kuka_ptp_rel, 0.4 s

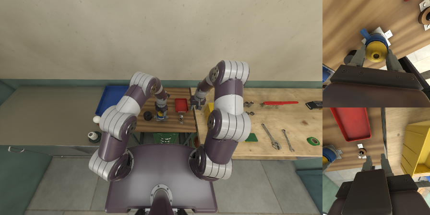R joints 9 33 23 96 1 28 -10, 452 -249 141, 0 1 -100, 1 -100 -1, 28. L joints -26 46 24 83 -1 27 160, 447 0 78, 0 1 -100, -73 -68 0, 58. Torso joints 870. Base. Head 0 57. Camera 13 -1 832, 54 0 -84, 0 -100 0

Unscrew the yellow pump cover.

R: PTP_REL {A1 0.01, A2 -0.05, A3 0.02, A4 0.06, A5 0.01, A6 -0.04, A7 -0.02}
L: PTP_REL {A1 -0.10, A2 -0.01, A3 -0.02, A4 0.00, A5 -0.28, A6 0.11, A7 0.68}
L: GRIP(72.6)
